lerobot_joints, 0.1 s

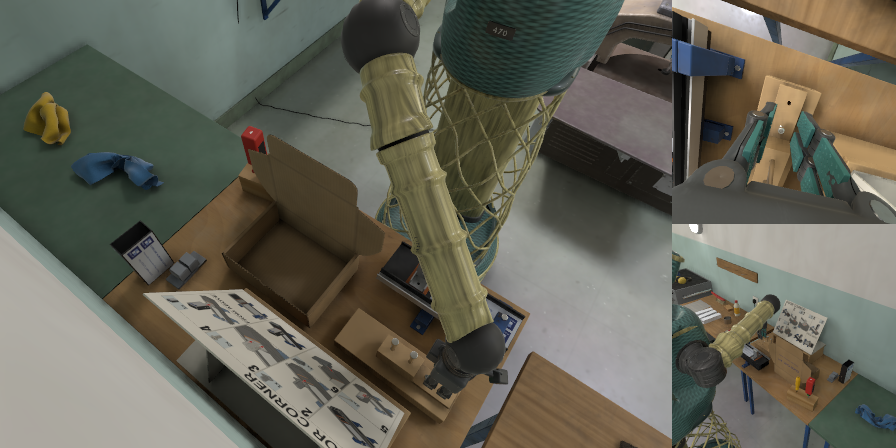R joints 98 -10 44 62 -54 -55 -28, 827 208 111, 0 0 -100, 100 -10 0, 31. Torso joints 826. Base. Camera 1102 125 988, -46 -27 -84, -51 86 0
{"j1.pos": 98.4, "j2.pos": -9.6, "j3.pos": 43.6, "j4.pos": 61.7, "j5.pos": -54.4, "j6.pos": -55.1, "j7.pos": -28.3, "grip.pos": 27, "t1.pos": 826.2, "forward.pos": 0.0, "left.pos": 0.0, "turn_left.pos": 0.0}

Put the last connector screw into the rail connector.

{"j1.pos": 97.6, "j2.pos": -9.7, "j3.pos": 43.2, "j4.pos": 61.0, "j5.pos": -54.5, "j6.pos": -54.8, "j7.pos": -28.7, "grip.pos": 27, "t1.pos": 826.1, "forward.pos": 0.2, "left.pos": 0.0, "turn_left.pos": 0.0}
